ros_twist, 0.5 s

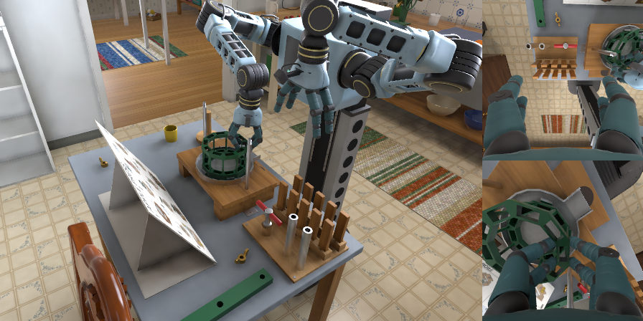R 393 73 155, 5 -3 -100, -81 59 -6, 14, tips 18 -15 130, 19 15 130, -19 15 130, -19 -16 131. L 400 302 362, 0 0 -100, 0 -100 0, 112, tips 19 66 131, 19 -66 131, -19 -66 131, -19 66 131. Base. Camera 908 786 734, -47 -66 -59, -83 56 4

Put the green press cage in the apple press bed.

right_twist: {linear: {x: -0.002, y: 0.000, z: 0.000}, angular: {x: 0.01, y: 0.01, z: 0.00}}
right_gripper: {position: 0.021}
right_thumb: {thumb_x: -0.001, thumb_y: -0.054, thumb_z: 0.025}
right_index: {index_x: 0.004, index_y: 0.075, index_z: 0.042}
right_middle: {middle_x: 0.004, middle_y: 0.077, middle_z: 0.042}
right_ring: {ring_x: 0.004, ring_y: -0.083, ring_z: 0.050}
left_twist: {linear: {x: 0.000, y: 0.000, z: 0.000}, angular: {x: 0.00, y: 0.00, z: 0.00}}
left_gripper: {position: 0.084}
left_thumb: {thumb_x: 0.000, thumb_y: -0.039, thumb_z: -0.001}
left_index: {index_x: 0.000, index_y: 0.037, index_z: -0.001}
left_middle: {middle_x: 0.000, middle_y: 0.037, middle_z: -0.001}
left_ring: {ring_x: 0.000, ring_y: -0.037, ring_z: -0.001}
cmd_vel: {linear: {x: 0.000, y: 0.000}, angular: {z: 0.000}}
